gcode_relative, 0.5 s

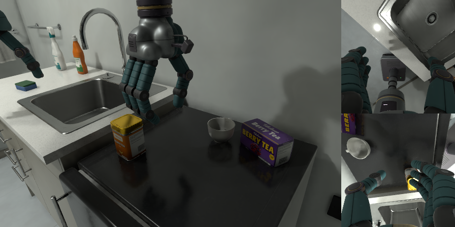R 491 -657 165, -1 1 -100, -58 81 1, 85, tips 0 -57 232, 37 54 235, 0 55 234, -37 54 234. L 735 -89 230, 0 0 -100, 0 -100 0, 202, tips 0 120 232, 37 -117 234, 0 -117 234, -37 -117 234. Camera -91 -664 430, 89 -2 -45, -6 -100 -6

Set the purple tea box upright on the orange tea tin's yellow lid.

T1 G91 G1 X-20.8 Y-125.9 Z-12.1 A-0.2 B0.1 C-6.1 S84.1
T2 G91 G1 X-0.2 Y-0.1 Z0.1
